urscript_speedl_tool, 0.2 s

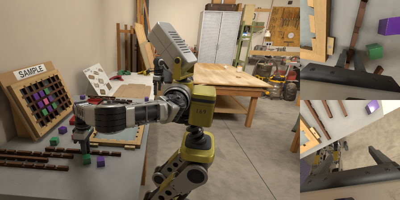R 68 405 1284, 0 100 0, 29 0 96, 110. L -275 521 714, 0 100 0, -7 0 -100, 23. Base. Camera 536, 1 35 94, 100 -3 0

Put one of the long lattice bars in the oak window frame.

speedl(in_tool([0.000, 0.000, 0.000, 0.00, 0.00, 0.00]), a=5) # right
rq_move(0) # right
speedl(in_tool([0.000, 0.000, 0.000, 0.00, 0.00, 0.00]), a=5) # left
rq_move(254) # left
set_base([0.000, 0.000, 0.00])
